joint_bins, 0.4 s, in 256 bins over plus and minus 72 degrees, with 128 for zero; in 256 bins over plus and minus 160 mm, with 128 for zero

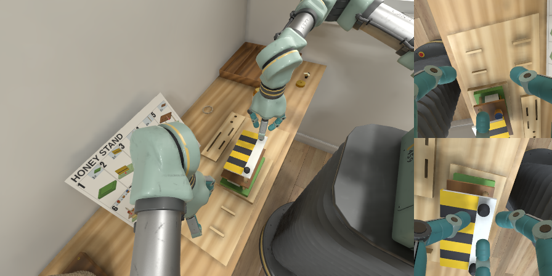R joints 107 21 -100 111 -107 97 75, 424 -42 245, 0 0 -100, -96 28 0, 34, tips 0 -25 147, 22 13 146, -22 12 147. L joints 104 53 -91 108 -119 119 32, 463 281 284, 0 0 -100, 95 30 0, 70, tips 0 43 146, 37 -21 147, -37 -22 146. Torso joints 360. Base. Camera 328 350 728, 39 -46 -80, -84 -54 -10

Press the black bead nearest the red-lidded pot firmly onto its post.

128 128 128 128 128 128 128 61 128 128 128 128 128 128 128 128 128 128 128 128 128 128 128 128 126 128 128 128 128 128 128 128 128 128 128 128 128 128
